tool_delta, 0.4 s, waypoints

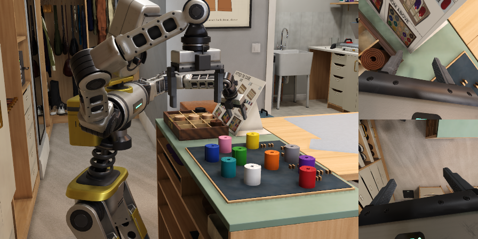R 39 211 1029, 0 100 0, 90 0 43, 110. L 274 489 2003, 31 87 39, 78 0 -63, 70. Base. Camera 602, 0 24 97, 100 1 0

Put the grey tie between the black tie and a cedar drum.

R500500500 L444635469494497510500 B500500500
